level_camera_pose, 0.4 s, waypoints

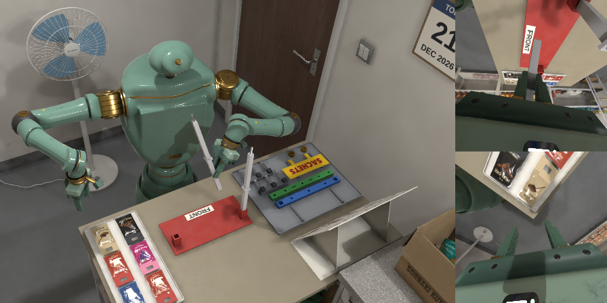R -430 1368 1098, 1 100 0, -16 0 -99, 55. L 38 1337 1234, -38 85 -37, 49 -16 -86, 16. Base. Camera 1543, 5 70 71, 100 -7 0
R392842524501600500484500401055 L510834558462585463549484414016 B500500500

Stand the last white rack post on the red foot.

L484837527443574464549495413000
